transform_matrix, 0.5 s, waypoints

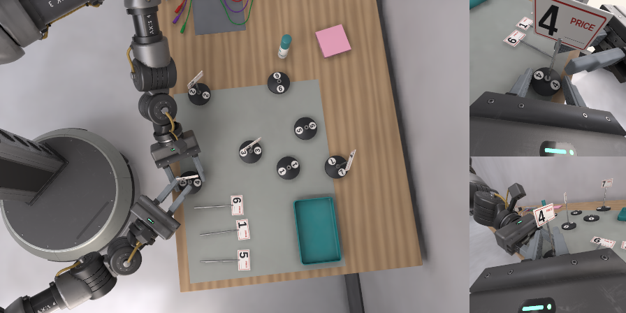R 474 343 81, 0 100 0, 100 0 0, 22. L 472 362 20, 71 -41 -57, -50 -87 0, 59. Camera 623 359 1037, -10 12 -99, 78 63 0
right matrix: 0.000 1.000 -0.001 0.474 0.002 0.001 1.000 0.343 1.000 0.000 -0.002 0.081; gripper: 0.022
left matrix: 0.497 -0.497 0.711 0.472 -0.287 -0.868 -0.406 0.362 0.819 -0.002 -0.574 0.020; gripper: 0.059

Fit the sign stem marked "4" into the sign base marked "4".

right matrix: 0.248 0.968 0.030 0.481 0.001 -0.031 1.000 0.285 0.969 -0.248 -0.008 0.092
left matrix: 0.502 -0.488 0.714 0.494 -0.279 -0.873 -0.400 0.363 0.818 0.001 -0.575 0.039; gripper: 0.049
